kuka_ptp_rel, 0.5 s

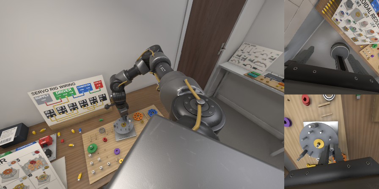R joints 89 56 -121 102 -59 -7 -105, 450 -426 105, 0 0 -100, 85 -52 0, 18. L joints 132 40 -122 96 -84 30 139, 521 359 445, 0 0 -100, 0 -100 0, 110. Torso joints 850. Base. Head -60 42. Camera 92 -73 753, 37 -64 -67, -87 -50 0

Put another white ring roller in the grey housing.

R: PTP_REL {A1 5.35, A2 1.36, A3 2.00, A4 6.10, A5 -6.25, A6 1.41, A7 4.69}
R: GRIP(22.7)
L: PTP_REL {A1 -0.01, A2 0.00, A3 -0.02, A4 -0.06, A5 0.00, A6 0.01, A7 -0.06}
